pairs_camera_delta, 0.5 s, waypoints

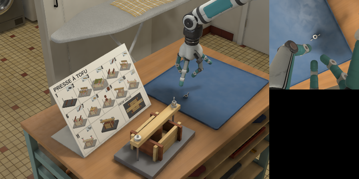R 237 -75 1712, 0 81 59, -76 -38 53, 29, tips 0 -23 147, 113 -36 129, 13 18 147, -13 18 147, -112 -36 130. Base. Camera 1086, -1 -81 -59

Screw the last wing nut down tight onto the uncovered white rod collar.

position x=-4 y=+101 z=+72 rotation rx=-0.1 ry=+1.3 rz=+0.6 grip=+1 thumb thumb_x=+0 thumb_y=+0 thumb_z=+0 index index_x=+0 index_y=+0 index_z=+0 middle middle_x=+0 middle_y=+0 middle_z=+0 ring ring_x=+0 ring_y=+0 ring_z=+0 little little_x=-1 little_y=-1 little_z=-2 | base forward=+0 left=+0 turn_left=+0.0
